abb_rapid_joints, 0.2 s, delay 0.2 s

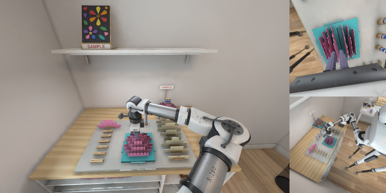R joints 56 102 -85 119 -77 89 -26, 656 30 133, 0 -1 -100, 100 -1 0, 12. Torso joints 641. Base. Camera 260 -4 619, 87 -3 -49, -4 -100 0
MoveAbsJ [56.4,101.9,-85.2,119.3,-77.4,88.9,-26.2], vmax, fine, tool0;
g_MoveTo 12.3;
Set_torso [641.5];
Set_base [0.0,0.0,0.0];

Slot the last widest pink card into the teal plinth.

MoveAbsJ [41.3,103.5,-86.4,105.4,-76.0,90.4,-25.0], vmax, fine, tool0;
Set_base [0.0,-0.1,0.0];
